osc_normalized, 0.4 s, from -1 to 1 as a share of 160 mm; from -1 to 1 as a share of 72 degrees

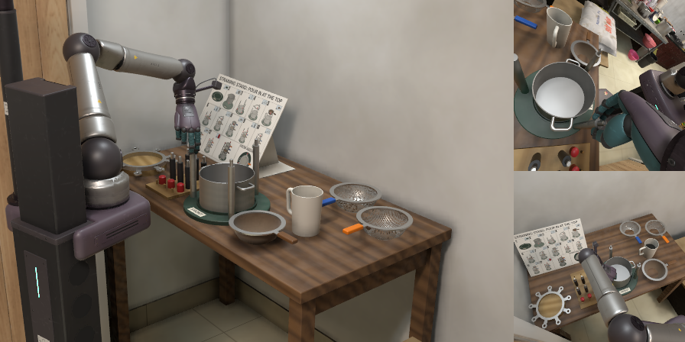R 500 75 178, 10 12 -99, -65 -74 -15, 13, tips 14 32 124, 23 59 126, 6 60 125, -10 43 56, -22 42 51. Base. Camera -1103 -1334 937, 75 55 -36, 59 -81 1

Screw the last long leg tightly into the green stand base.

[-0.001, -0.002, -0.005, -0.005, -0.002, -0.004, 0.62, -0.015, -0.086, 0.018, 0.005, 0.052, 0.013, 0.001, 0.056, 0.013, 0.000, 0.000, 0.000, 0.000, 0.000, 0.000, 0.000, 0.000, 0.000]
